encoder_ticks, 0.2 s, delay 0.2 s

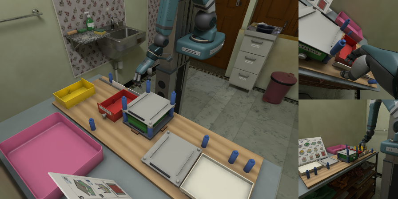R joints 108 27 143 -27 0, -51 -384 957, 0 0 -100, -31 -95 0, 33, tips 15 23 124, 24 71 125, 7 71 125. Torso joints 739. Base. Camera 459 -989 1486, -48 62 -63, 78 62 2
3281,2356,3672,1744,2043,33,15,23,124,24,71,125,7,71,125,739,0,0,2048

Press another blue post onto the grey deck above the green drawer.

3282,2357,3672,1744,2043,33,15,23,124,24,70,125,7,71,125,739,-56,0,2047
